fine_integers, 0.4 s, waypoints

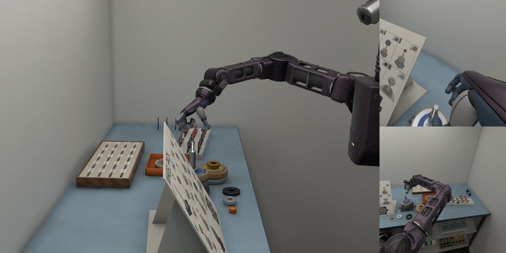R 574 -36 1098, -19 42 -89, 91 41 0, 30, tips 13 10 91, 13 69 92, 5 36 62, -8 34 55, -18 33 50. Base. Camera 385 1322 1492, 14 -95 -26, -99 -15 2
57354,-3599,109779,-14773,-22787,-3589,3011,1319,1002,9068,1274,6899,9151,533,3647,6232,-844,3359,5528,-1804,3301,5006,0,0,0

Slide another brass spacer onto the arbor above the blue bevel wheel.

54131,-12358,110051,-16841,-21513,-4119,3407,1284,696,9315,1269,7210,9401,536,3661,6154,-845,3354,5461,-1784,3302,5020,-3,13,-3
